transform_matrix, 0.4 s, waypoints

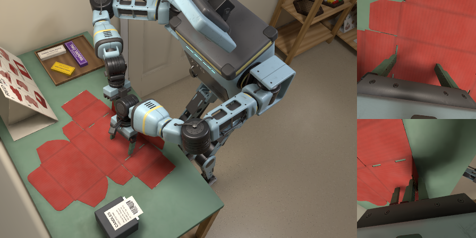R 444 -149 875, 12 28 -95, -98 -13 -17, 9. L 525 -12 842, 24 12 -96, 15 -99 -9, 100. Base. Camera 934 649 2128, -43 -39 -81, -77 62 11
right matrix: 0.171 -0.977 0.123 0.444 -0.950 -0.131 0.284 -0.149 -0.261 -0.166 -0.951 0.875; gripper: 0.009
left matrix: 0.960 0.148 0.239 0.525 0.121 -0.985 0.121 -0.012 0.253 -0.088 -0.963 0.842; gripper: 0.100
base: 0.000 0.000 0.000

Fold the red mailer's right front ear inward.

right matrix: 0.057 -0.987 0.148 0.433 -0.963 -0.016 0.268 -0.137 -0.262 -0.158 -0.952 0.874; gripper: 0.005
left matrix: 0.966 0.028 0.256 0.533 0.002 -0.995 0.102 -0.010 0.258 -0.098 -0.961 0.837
